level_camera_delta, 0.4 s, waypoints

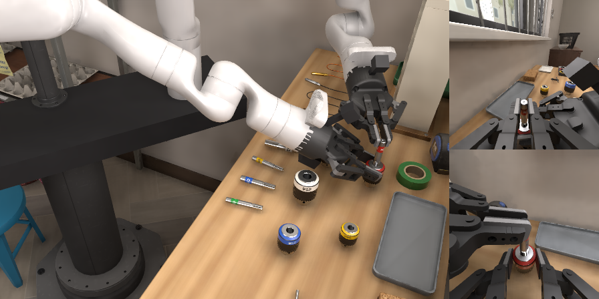R 272 567 611, 89 44 -14, -15 0 -99, 35. L 286 507 631, 1 20 -98, -100 1 0, 11. Camera 617, 0 66 76, 100 0 0

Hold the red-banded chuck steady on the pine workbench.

R500500500500500500465 L501499500501500500490
